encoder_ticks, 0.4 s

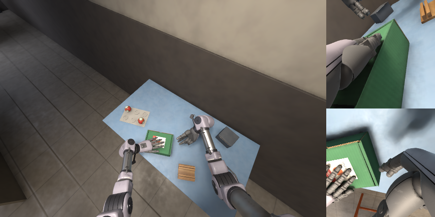R joints 12 8 82 48 -107 83, 408 -162 184, -28 94 -20, -2 -22 -98, 96, tips 15 -12 123, 26 105 125, 5 106 125, -11 40 66, -27 38 59. L joints 15 -7 54 50 -69 -101, 420 36 34, 4 -27 -96, -11 95 -27, 32, tips 55 -104 74, 31 -146 94, 5 -156 98, -20 -146 96, -44 -122 86. Torso joints 702. Base. Head -12 60. Camera 225 -14 978, 49 -10 -87, -21 -98 0
2179,2136,2984,2589,829,2992,96,15,-12,123,26,105,125,5,106,125,-11,40,66,-27,38,59,2217,1967,2659,2615,1268,896,32,55,-104,74,31,-146,94,5,-156,98,-20,-146,96,-44,-122,86,702,0,0,2048,1912,2730

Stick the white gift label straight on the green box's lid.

2179,2136,2986,2590,828,2993,96,15,-13,123,26,105,125,5,107,125,-12,41,66,-27,38,59,2219,1965,2649,2605,1276,897,29,55,-104,74,31,-143,97,5,-152,102,-20,-144,99,-44,-122,86,701,0,0,2048,1912,2730
